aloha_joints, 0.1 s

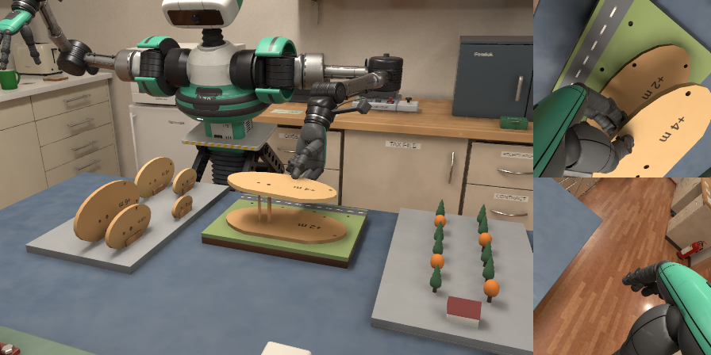R joints 117 86 -63 110 -89 97 -156, 431 -392 323, 0 -1 -100, 100 0 0, 96, tips 15 -12 123, 21 106 124, 4 106 125, -13 107 122, -28 104 102. L joints 103 103 -94 124 -97 50 4, 505 401 120, 93 -28 -23, 21 -13 97, 2, tips 18 -47 122, 22 -65 127, 3 -63 126, -10 -40 66, -21 -39 60. Torso joints 200. Base. Camera 1371 673 453, -87 -34 -35, -36 93 -2
[1.801, 1.806, -1.638, 2.159, -1.698, 0.878, 0.065, 0.02, 0.018, -0.047, 0.122, 0.022, -0.065, 0.127, 0.003, -0.063, 0.126, -0.010, -0.040, 0.066, -0.021, -0.039, 0.060, 2.050, 1.500, -1.106, 1.921, -1.557, 1.689, -2.730, 1.00, 0.015, -0.012, 0.123, 0.021, 0.106, 0.124, 0.004, 0.106, 0.125, -0.013, 0.107, 0.122, -0.028, 0.104, 0.102, 0.200, 0.000, 0.000, 0.000]

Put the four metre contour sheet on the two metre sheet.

[1.786, 1.781, -1.632, 2.153, -1.743, 0.917, 0.072, 0.00, 0.017, -0.062, 0.114, 0.022, -0.057, 0.124, 0.004, -0.056, 0.124, -0.010, -0.040, 0.066, -0.021, -0.039, 0.060, 2.050, 1.499, -1.106, 1.920, -1.558, 1.689, -2.730, 1.00, 0.015, -0.012, 0.123, 0.021, 0.106, 0.124, 0.004, 0.106, 0.125, -0.013, 0.107, 0.122, -0.028, 0.104, 0.102, 0.200, 0.000, 0.000, 0.000]
